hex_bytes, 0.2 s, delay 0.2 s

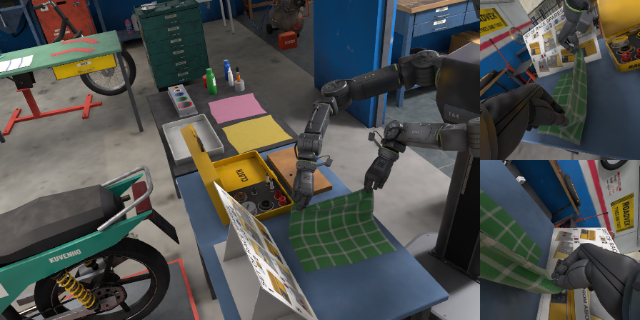R 94 863 946, -33 94 -9, -2 -10 -99, 0, tips 9 34 105, 17 40 105, 3 43 107, -9 36 47, -18 35 43. L 320 866 1010, -16 98 8, 63 3 78, 0, tips 12 -34 106, 15 -44 106, 7 -42 107, -8 -36 47, -18 -35 43. Base. Camera 993, -7 57 82, 99 12 0

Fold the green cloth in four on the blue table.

86B9228978CD80B807FFF8008008008008008008008008008008008008008008006CF70586F73B7F3818FF8800800800800800800800800800800800800800800800800800800
